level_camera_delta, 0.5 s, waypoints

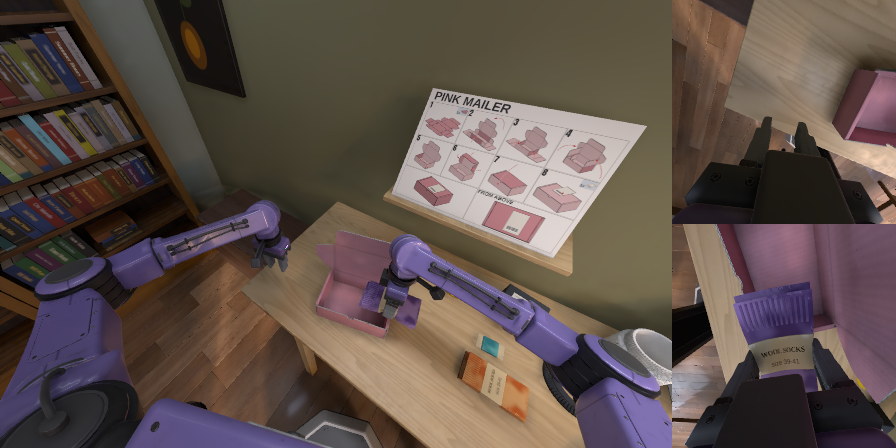R 158 618 302, -3 100 -4, 40 4 91, 71. L -185 613 423, 0 100 0, 94 0 -34, 35. Base. Camera 768, 0 71 70, 100 0 0

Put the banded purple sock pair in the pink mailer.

R406510542504491497499 L500500500 B500500500
